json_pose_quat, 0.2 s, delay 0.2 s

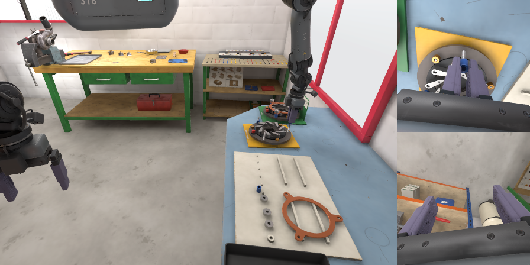R 307 -243 259, 0 0 -100, 0 100 0, 94. L -28 723 102, 0 0 -100, 94 -35 0, 15. Base. Camera 753 -5 613, -82 25 -52, 30 95 -1
{"right": {"position": [0.307, -0.243, 0.259], "rotation": [0.000, 0.000, -1.000, 0.000], "gripper": 0.094}, "left": {"position": [-0.028, 0.723, 0.102], "rotation": [0.001, -0.821, -0.571, 0.002], "gripper": 0.015}, "base": [0.000, 0.000, 0.000]}

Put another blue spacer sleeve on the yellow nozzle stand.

{"left": {"position": [-0.027, 0.722, 0.085], "gripper": 0.000}}
